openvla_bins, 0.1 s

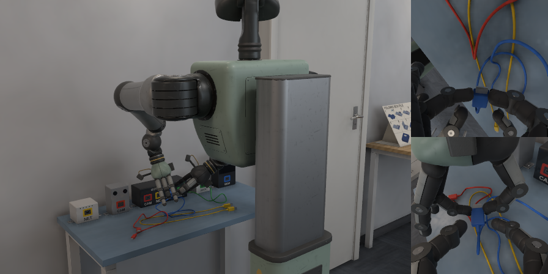R -109 219 1644, -78 61 -10, -9 5 100, 31, tips 0 -26 145, 23 103 129, 0 23 147, -23 102 129. L -141 241 1636, 30 95 -3, -10 6 99, 15, tips 0 19 129, 23 -78 145, 0 -14 131, -23 -78 145. Base. Camera 1423, -1 -98 -20

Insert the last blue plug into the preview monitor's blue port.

127 130 128 128 128 128 20 128 131 128 128 128 128 128 125 128 128 128 128 128 128 128 128 128 128 1 128 128 128 128 128 128 128 128 128 128 128 128 128 128 128
